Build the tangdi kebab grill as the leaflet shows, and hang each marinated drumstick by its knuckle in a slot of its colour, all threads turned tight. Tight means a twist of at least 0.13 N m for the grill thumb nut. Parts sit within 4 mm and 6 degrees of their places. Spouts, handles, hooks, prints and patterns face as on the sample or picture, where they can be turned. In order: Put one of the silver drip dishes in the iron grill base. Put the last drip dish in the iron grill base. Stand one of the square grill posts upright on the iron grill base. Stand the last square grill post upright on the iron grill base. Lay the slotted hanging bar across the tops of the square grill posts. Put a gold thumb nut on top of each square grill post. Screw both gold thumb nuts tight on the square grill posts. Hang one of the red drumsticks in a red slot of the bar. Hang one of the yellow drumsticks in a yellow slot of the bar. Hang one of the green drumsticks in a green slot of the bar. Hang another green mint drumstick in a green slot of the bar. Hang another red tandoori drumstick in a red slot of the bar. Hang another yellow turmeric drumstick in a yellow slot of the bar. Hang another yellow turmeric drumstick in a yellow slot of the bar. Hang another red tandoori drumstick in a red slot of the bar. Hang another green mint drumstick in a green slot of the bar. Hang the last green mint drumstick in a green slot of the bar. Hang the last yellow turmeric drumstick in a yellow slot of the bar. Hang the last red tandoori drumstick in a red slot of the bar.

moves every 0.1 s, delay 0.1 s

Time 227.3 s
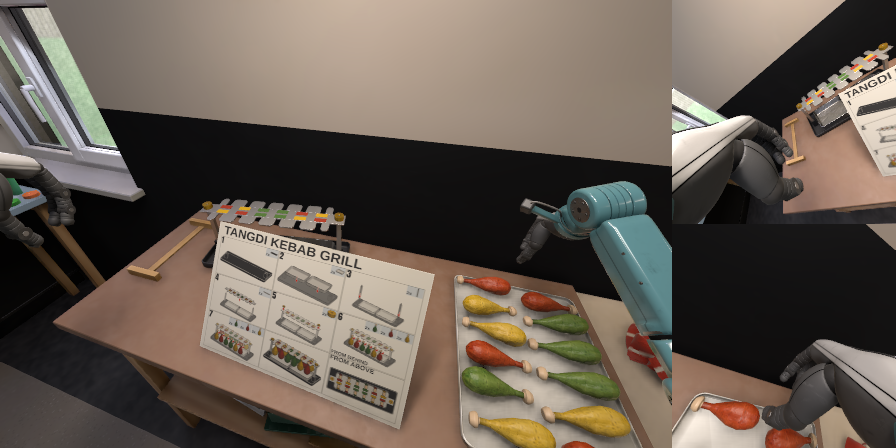C536 R612607363480598508554504584021t516521624i516572625m506543573e610586270 L397557325500600500509500400032t515477624i524430625m506430625e367538242 E494536

R544521479504483505500t500503500i500497500m500500501
R544521479504483505500t500514497i501486497m500500497
R542522479504483505500t500502500i500498500m500501500
R539521480503484505500t499498501i499504501m500500501
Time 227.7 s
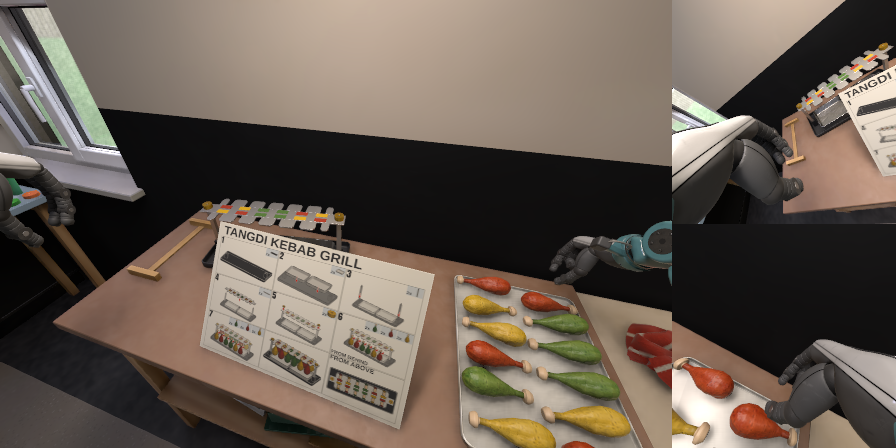C536 R630616354471595508531502595010t516529623i516563624m506543572e617584260 L397557325500600500509500400032t515477624i524430625m506430625e367538242 E494536

R532516484503487504500
R522511489502491502500
R511506494501495501500
Rt500499500
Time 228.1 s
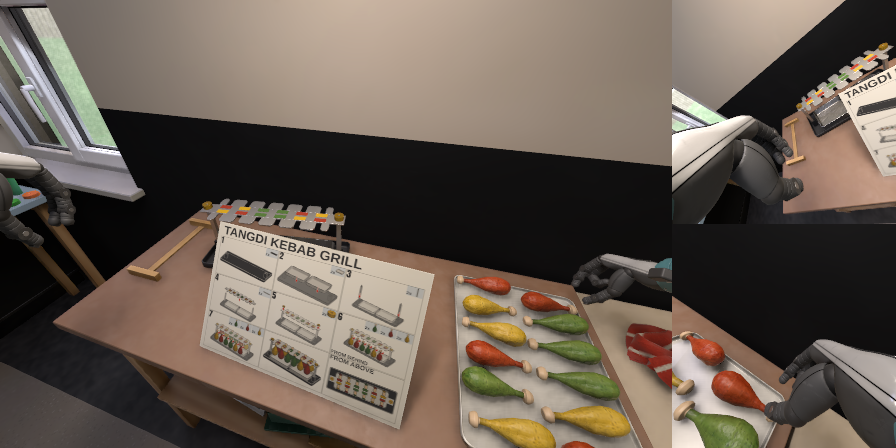C536 R640621349466594507518500598019t515523625i515571626m506543575e618582261 L397557325500600500509500400032t515477624i524430625m506430625e367538242 E494536

hold
R500500500
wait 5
R501501500
hold
